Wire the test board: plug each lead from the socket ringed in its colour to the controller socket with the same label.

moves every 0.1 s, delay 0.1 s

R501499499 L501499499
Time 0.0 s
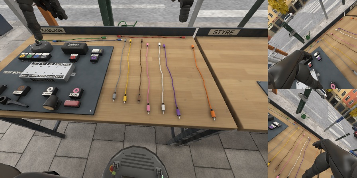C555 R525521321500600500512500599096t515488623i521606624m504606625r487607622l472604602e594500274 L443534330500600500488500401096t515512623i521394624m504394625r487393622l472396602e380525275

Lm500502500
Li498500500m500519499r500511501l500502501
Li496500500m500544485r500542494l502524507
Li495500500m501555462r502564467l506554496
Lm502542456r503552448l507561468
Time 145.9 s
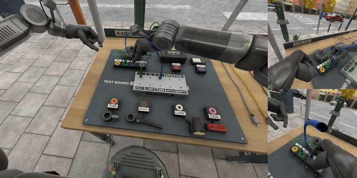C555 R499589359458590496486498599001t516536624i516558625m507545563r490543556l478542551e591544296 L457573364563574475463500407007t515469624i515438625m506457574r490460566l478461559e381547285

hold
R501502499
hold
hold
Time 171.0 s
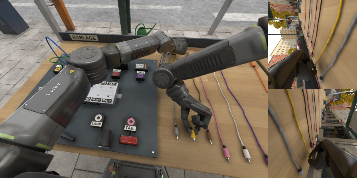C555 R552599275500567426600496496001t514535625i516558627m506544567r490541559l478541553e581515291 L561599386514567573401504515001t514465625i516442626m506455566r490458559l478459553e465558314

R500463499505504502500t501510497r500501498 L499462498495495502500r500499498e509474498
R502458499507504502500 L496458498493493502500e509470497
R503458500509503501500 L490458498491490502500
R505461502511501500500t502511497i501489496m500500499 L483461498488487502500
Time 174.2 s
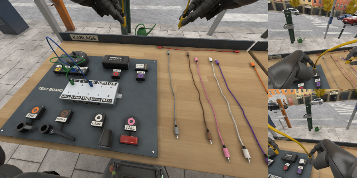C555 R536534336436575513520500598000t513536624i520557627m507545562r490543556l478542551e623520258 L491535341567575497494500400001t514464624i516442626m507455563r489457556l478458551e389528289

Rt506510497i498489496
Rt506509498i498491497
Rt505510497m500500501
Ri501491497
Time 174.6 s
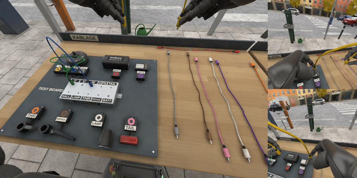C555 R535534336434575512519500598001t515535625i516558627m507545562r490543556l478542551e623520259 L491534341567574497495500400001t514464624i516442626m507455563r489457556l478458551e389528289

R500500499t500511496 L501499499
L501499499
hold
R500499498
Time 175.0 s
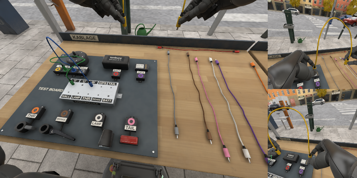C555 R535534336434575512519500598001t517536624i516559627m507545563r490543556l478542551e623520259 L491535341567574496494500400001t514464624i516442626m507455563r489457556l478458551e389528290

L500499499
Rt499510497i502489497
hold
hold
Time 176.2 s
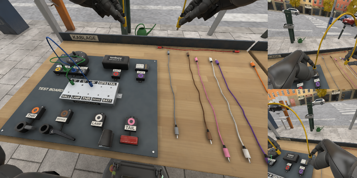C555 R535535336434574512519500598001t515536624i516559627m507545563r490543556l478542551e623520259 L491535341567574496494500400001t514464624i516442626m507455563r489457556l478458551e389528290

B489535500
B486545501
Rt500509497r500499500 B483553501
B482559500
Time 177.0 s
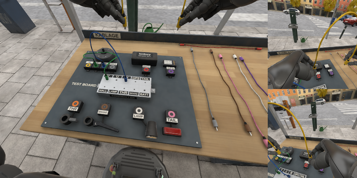C555 R536535336435575512519500598001t514536624i516558627m507545563r490542556l478542551e623521259 L491535341567574496494500400001t514464624i516442626m507455563r489457556l478458551e389528290

B486544501
B489535501
B493524500
B497511500
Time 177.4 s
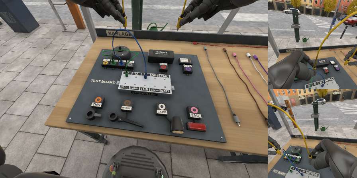C555 R536535336435575512519500598001t514536624i516558627m507545563r490542556l478542551e624521259 L492535342567574496494500400001t514464624i516442626m507455563r489457556l478458551e391528290

hold
hold
hold
hold
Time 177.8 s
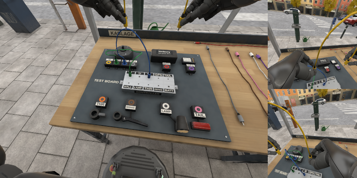C555 R536535336434574512519500598001t514536624i516558627m507545563r490542556l478542551e623521258 L492535342567574496494500400001t514464624i516442626m507455563r489457556l478458551e389528290

hold
hold
hold
hold
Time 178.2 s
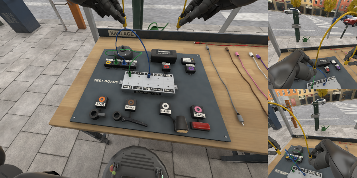C555 R535534336435575512519500598001t513536624i516558627m507545563r490542556l478542551e623520259 L491535341567574496494500400001t514464624i516442626m507455563r489457556l478458551e389528290

hold
hold
Rt502510498
hold
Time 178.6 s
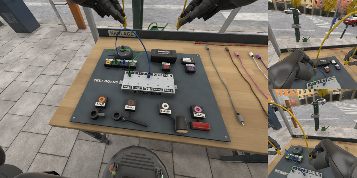C555 R535535336434575512519500598001t513536624i516558627m507545563r490542556l478542551e623521259 L491535341567574496494500400001t514464624i516442626m507455563r489457556l478458551e389528290

R498501501 L497499501500499500500
R493509508t503509497i501490497m500500501r500500501l501499501 L488498510500496500500t501491498i501508498m500500501r500500501
R488518516i501491497 L477498520500492500500l501500501
R483526523500499500500t502508497 L468499529501488501500t501492498m500500502l501501501
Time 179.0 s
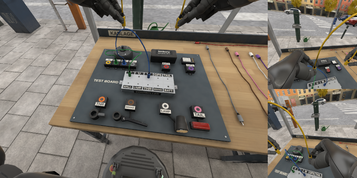C555 R534536338434575512519500598001t514536625i516558627m507545564r490542556l478542551e622521260 L489535343567574498497500400001t514464624i516442626m507455563r489457556l478458551e388529290

R479530527 L463499533501486501500
R477534530m500499501r500500501l500500501 L461500535501485501500r500501501
R476535531t501510497i501490497e479508530 L464503532501486501500l500500501e495501495
R477537531501499500500t502511497i502489497r499500500e477509530 L470509527500488501500
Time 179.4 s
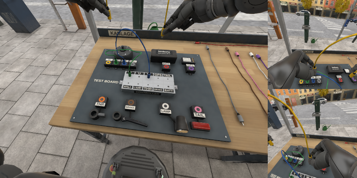C555 R526548348434575511518501598001t514535624i516558626m507545564r490542557l478541552e616523270 L475535357566575511515501401001t514464625i516441627m507455565r490458558l478459552e386531287

R479536528t502512496i502488496m500501499r499500499l500500499e479512527 L478514519500491501500m500500501
R483536523t502513496i502486496m500501498r500501498e482515523 L488523511e498507500
R487533518t502514496i502485495l500501498e485516519 L495529505501498500500e494512497
R492527511t502515495i502484494e491513512 L499531500501499500500
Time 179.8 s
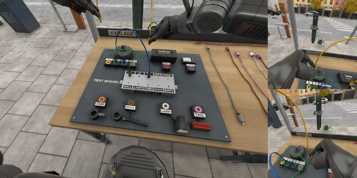C555 R517564360434575511516500599001t514536624i516558627m507545564r490542557l478541552e608528281 L465541366563576519527501404001t514464625i516441627m507455566r490458558l478459553e384533285

R496523505t502512496i502487495m500500499 L500534498
R499512502t502507498i502492498 L501533498
Ri501492498m500500501r500499501l501499501 L501535498
Rt501508498m500499502l501499502 L501534499
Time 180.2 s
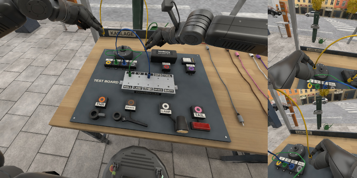C555 R515574364434575511517500599001t514536624i516558626m507545563r490543556l478542551e605533285 L465555367562576520528502404001t514464625i516441627m507455566r490458558l478459553e382538284

Rr500499502 L501534499
Rm500500502 L501534499
L501534499
L500533499e498510499
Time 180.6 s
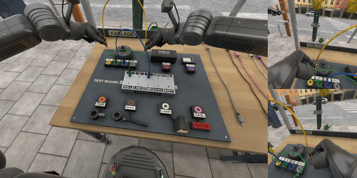C555 R515574364434575511517500599001t514536625i516558627m507544565r490542558l478541553e605533285 L465570367563576520528502404001t514464625i516441627m507455566r490458558l478459553e380544283

L500530498e500506500
L501524498e499508500
L500518498e499508500
L497510495i501510497e498504497
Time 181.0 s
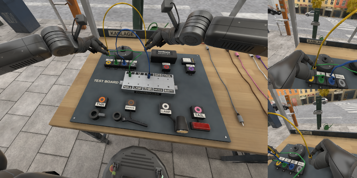C555 R515574364434575511517500599001t514536625i516558627m507545566r490542558l478541553e605533285 L465583366563575520528502404001t514464625i516441627m507455566r490458558l478459553e380548283

L495502492
L494498490
L494499491
hold
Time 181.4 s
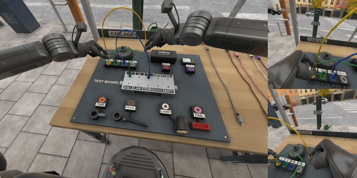C555 R515574364434575511517500599001t514536625i516558627m507545566r490542558l478541553e605533286 L463586364563575520528502404001t514465625i516442626m507455566r490458558l478459553e378549281

hold
hold
hold
hold
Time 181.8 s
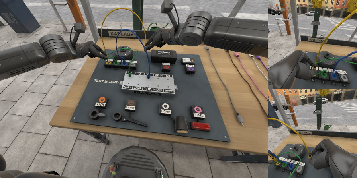C555 R515574364434575511517500599001t514536625i516559627m507545566r490542558l478541553e605533286 L462586363563576520528502404001t515465625i516442626m507455566r490458558l478459553e377549280

hold
R501498499
L500498498
R502498499
hold
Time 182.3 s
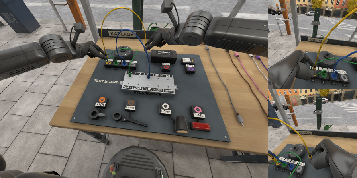C555 R515574364434575511517500599001t514536625i516558627m507545566r490542558l478541553e605533286 L462586363562576520528502404001t515465625i516442626m507455566r490458558l478459553e377549280

L501498499
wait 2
L501501500
L502505501
L502507501
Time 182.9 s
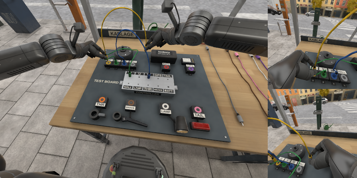C555 R515574364434575511517500599001t514536625i516559627m507545566r490542558l478541553e605533285 L462586363563576520528502404001t515465625i516442626m507455566r490458558l478459553e377549280

L501507500
L500506499
L500506499
L500504499
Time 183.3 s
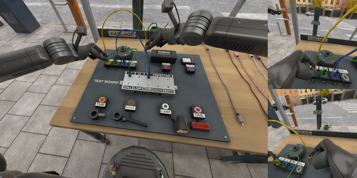C555 R515574364434575511517500599001t514536625i516559627m507545566r490542558l478541553e605533285 L462589364563576520528502404001t515465625i516442626m507455566r490458558l478459553e378550280

hold
R500499499 Lt500491497i502511496
Lt500489497i502512496m500500499r500499499l501500499
Lt500488496i502513495m500500498r500499498
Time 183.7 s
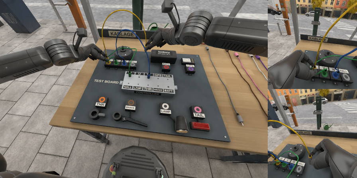C555 R515574364434575511517500599001t514536625i516559627m507545566r490542558l478541553e605533286 L462590364563575520528502404001t516465625i516442626m507455566r490458558l478459553e378551281

L501501498t500486496i502514495l500499498
Lt501485495i503515494m500500498
hold
hold
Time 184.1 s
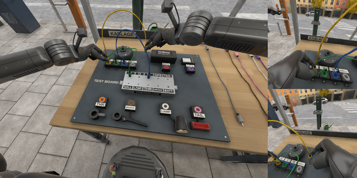C555 R515574364434575511517500599001t514536625i516559627m507545566r490542558l478541553e605533286 L462590364563575520528502404001t516465625i516443626m507455564r490457557l478458551e378551280

Lt500485495i502515495
hold
Lt500481494i502519493
L500502498501499500500t501478492i503522491
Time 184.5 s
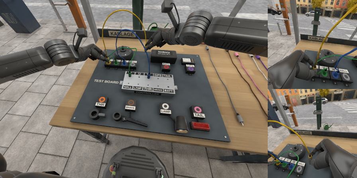C555 R515574364434575511517500599001t514536625i516559627m507545566r490542558l478541553e605533286 L462590364563575520528502404001t516465625i517443626m507455563r490457556l478458551e378551280

L499503497
L499505497501499501500
L500505498i503523490
L501506498
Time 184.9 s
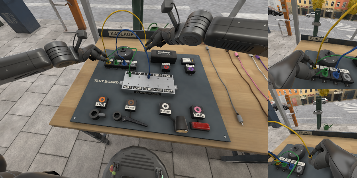C555 R515574364434575511517500599001t514536625i516558627m507545566r490542558l478541553e605533286 L462590364562575522530504405000t517464625i518443626m507455563r490457556l478458551e377551280

L501507498
L501507498
hold
hold
Lt500479492i504521491
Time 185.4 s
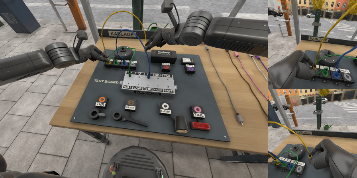C555 R515574364434575511517500599001t514536625i516559627m507545566r490542558l478541553e605533286 L462591364562575523530504405000t518464625i516443626m507455563r490457556l478458551e377552280

Lt499487495i503514495m500500502r500501502l501501502
Lt498498498i501501498m500501504r500502506l501503504
Lt497505499i499495499m500501510r500502508l501502507
Lt496506500i498494499
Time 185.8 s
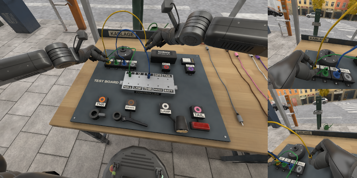C555 R515574364434575511517500599001t514536625i516559627m507545566r490542558l478541553e605533286 L461591364562575522530504405001t518464624i517442626m507456566r490459560l478460554e377552280

Lr500500504l500500503
L501498498499500503500t496508501i499493501r500500502l500500502
L503496499496501510500t495508501i498492501m499500501
L505494500494501517500t495508501i498492501
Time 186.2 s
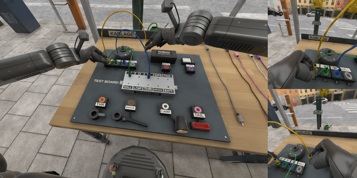C555 R515574364434575511517500599001t514536625i516559627m507545566r490542558l478541553e605533286 L462592363560577521530503405008t517469624i515437625m507456573r490460565l478461559e378552280

L506493501493501521500t496505500i500498500
L506493500493501522500i500502500e522479525
L506493500492501522500
L505494500493501519500t498500500i500502500
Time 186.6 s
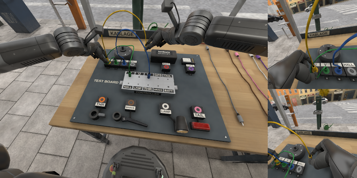C555 R515574364434575511517500599001t514536625i516559627m507545566r490542558l478541553e605533285 L463591363535593511528501404015t514475624i515434625m506456574r490460566l478461559e385545289

L503496499496500512500t499499500
L501498499t500498500
Lt500498500
Lt501498500
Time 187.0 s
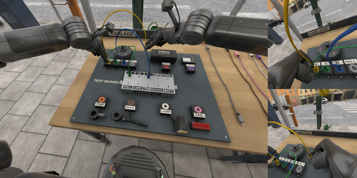C555 R515573364434575511517500599001t514536625i516559627m507545566r490542558l478541553e605533285 L463590363521598506527500404013t513474624i515435625m506457574r490460566l478461559e391540295

Lt501498500
hold
L501499499t501499500
L501500499
hold
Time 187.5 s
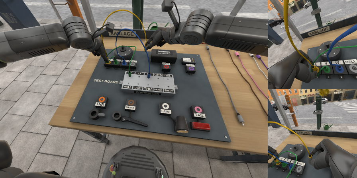C555 R515574364434575511517500599001t514536625i516558627m507545566r490542558l478541553e605533285 L463590363522597506527500404011t514471624i515435625m506457574r490460566l478461559e391540295

hold
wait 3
L500499500
Lt500498500i500503500
L500498500t500496500i500505500
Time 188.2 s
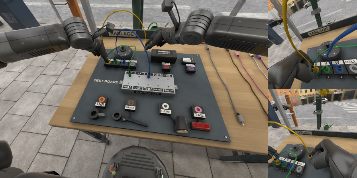C555 R515574364434575511517500599001t514536625i516558627m507545566r490542558l478541553e605533285 L463590363522597506527500404010t515471624i515435625m506457574r490460566l478461559e391540295

Lt500496500i500505500
Lt500496500i500506500
Lt500496500i501506500
Lt500496500i501506500
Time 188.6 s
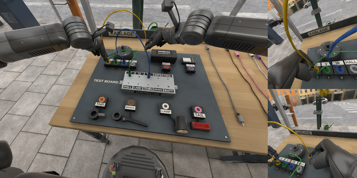C555 R515574364434575511517500599001t514536625i516558627m507545566r490542558l478541553e605533285 L463590364522597506527500404003t515467624i515440626m506456574r490460566l478461559e391540295

L501500499t501493498i502509497
L501500498501500502500t502478492i504524490m500500498r500500498l501500498
L502501497502500503500t505464483i507535481m501500497r500500497
L501502497t505461480i507538477l501499497
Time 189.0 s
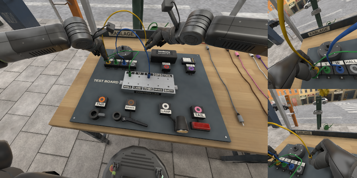C555 R515574364434575511517500599001t514536625i516558627m507545566r490542558l478541553e605533285 L463590363520598507527501404000t515465624i517443626m506456573r490460565l479461558e392540295

L501504497m500500497r500500497
L500507497m500500497r500500497l501500498
L499510497m500500497l500500498
L499512497m500500497r500500497l500500498
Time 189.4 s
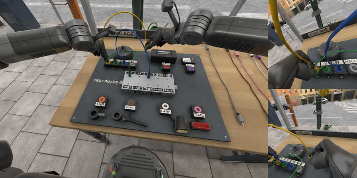C555 R515574364434575511517500599001t514536625i516558627m507545566r490542558l478541553e605533286 L463590364519598509527504404000t514464624i517443626m506456569r490460561l479460555e392541296

L499514497
Lm500500497r500499497l500499498
L499513497
Lm500500497r500499498l500499498
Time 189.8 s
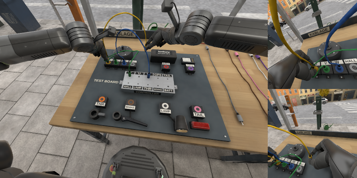C555 R515574364434575511517500599001t514536625i516558627m507545566r490542558l478541553e605533286 L463591364520598510527504404000t514464624i517443626m506456566r490459558l478459553e391541296

hold
hold
Lm500499499r500499499l500499499
hold
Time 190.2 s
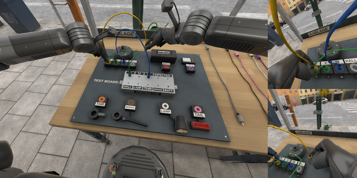C555 R515574364434575511517500599001t514536625i516558627m507545566r490542558l478541553e605533286 L463592364520598510527504404000t514463624i517443626m506456564r490459557l478459552e391542296

hold
hold
L500505498499500500500
L501501499500500500500
L501500499
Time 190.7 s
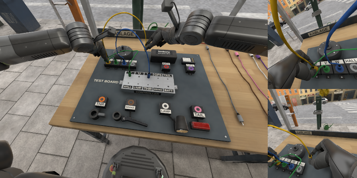C555 R515574364434575511517500599001t514536625i516558627m507545566r490542558l478541553e605533286 L463591364520598510527504404000t514464624i517443626m506455563r490458556l478458551e391542296

L501499499500501500500
hold
L500498499
hold
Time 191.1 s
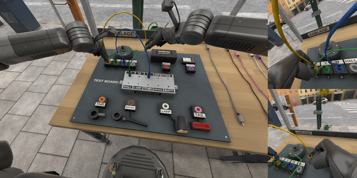C555 R515573364434575511517500599001t514536625i516558627m507545566r490542558l478541553e605533285 L463591363520598509527504404000t514464624i516443626m506455563r490458556l478458551e391542295

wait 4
L500498498
hold
hold
hold
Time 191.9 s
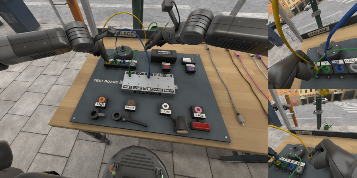C555 R515574364434575511517500599001t514536625i516558627m507545566r490542558l478541553e605533285 L463591363520598509527504404000t514464624i516443626m506455563r490458556l478458551e391542295

Lr499499500
Lt505472487i505529485m500500502r500500501l500501501
Lt502490496i501510495m500500504r500501504l501502505
Lt501504500i499496499m500503508r500501506
Lt501506501i499494500m500501509r500501505
Li499495500
L500498499t501504500r500500502l500500502
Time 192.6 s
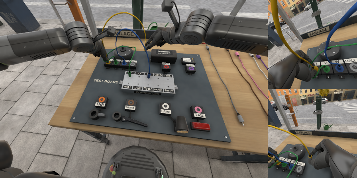C555 R515573364434575511517500599001t514536625i516558627m507545566r490542558l478541553e605533285 L463591363520598509527504404003t514467624i516439625m507457571r490459562l479460556e391542295

Lt501501500i500499500r500500502
R501497499 L500498499t500502500i500499500m500500501r500500502
R500486498500499500500 L496492498i500499500r500500502l500500502
R500473497 L491485497e494492493
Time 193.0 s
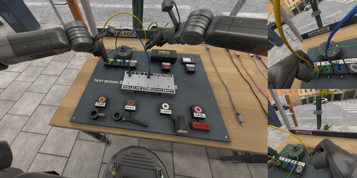C555 R515573364434575511517500599001t514536625i516558627m507545566r490542558l478541553e605533285 L463591363520598509527504404009t515470624i515436625m507456574r490459564l478460558e391541295

R500460496500499500500 L485477495r500501501
R500453495500499500500 L481473493500500499500r500501501l501501501
R499447495e495477494 L479472492501500496500
R498446494500498500500e493477495 L480474492502501492500t499496500i500502500
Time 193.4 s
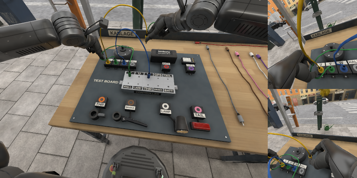C555 R515559363434575510515500599001t514536625i516558627m507545566r490542558l478541553e605527283 L458583362520597509527504404010t516471625i515436625m507456574r490460566l478460559e387538290

R497450489500496500500e497483494 L482481493503502486500t499495500i500504500
R495456482500494500500e499487494 L484486493503502481500i500504500
R492468471501492500500e503490492 L487493492503502478500t498495499i501505499
R489479461501489500500e508496491 L489496493504503477500t498484494i503516494m500500497r500500498l500500498
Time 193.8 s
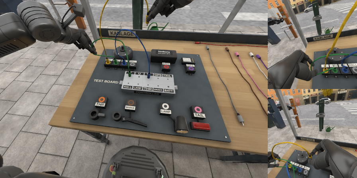C555 R514539359434575507511500599001t514536625i516558627m507545566r490542558l478541553e603519281 L451575359538592512526502403004t519466625i515439625m507456574r490460566l479461560e378541279

R488492456500486500500e511501491 L491498495504503479500t497497499i501503499m499500500r500499500l500500499
R489504457500486500500 L494499496503502483500t499491496i501508497m500500498r500499498l500500498
R491516465500489500500t501509497i502490497 L498499497502501490500t500485494i502513495m500500497r500500497l500500497
R494523476500492500500t501511496i502489496m500500499r499500499 Lt500483493i502515493r500500497l501500497
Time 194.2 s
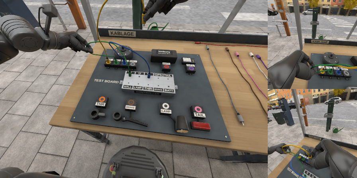C555 R509535342434575496493499600001t514536625i516559627m507545566r490542558l478541553e608518277 L449574357562577515523500403000t517460623i517446623m506456573r490459565l479461558e371547268

R497529487t501509497i502490497m500500498r499501499l500500499 L501499499500500499500t498508503i499493503m500500502r500500502l500500502
R500534495t501508498i501492498m500500499r500500499 Lt497510503m500501503r500500502l500500502
R500536498l501500500e505511501 Lt497511503
R501537499i501491497m500499501r500500501 Lt497508501m500500501r500500501l500500501
